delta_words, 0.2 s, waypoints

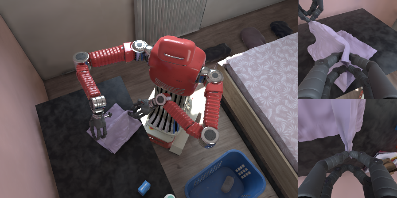R -269 1457 525, -8 87 -49, 68 -31 -66, 0, tips 18 -3 146, 18 12 147, -18 5 148, -18 -5 148. L -82 1485 687, -78 61 -10, -4 11 99, 0, tips 17 4 147, 18 -8 148, -18 -8 148, -18 7 148. Camera 2355, 1 88 47, 100 -2 0

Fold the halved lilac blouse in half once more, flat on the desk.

R left 25 down 12 away 23 tipnear 2 tipright 2 open 1t500511495i500481492m500478489r500521489 L left 22 down 15 away 19 tipnear 8 cw 4 tipright 2t502472482i500540472m500541471r500460470
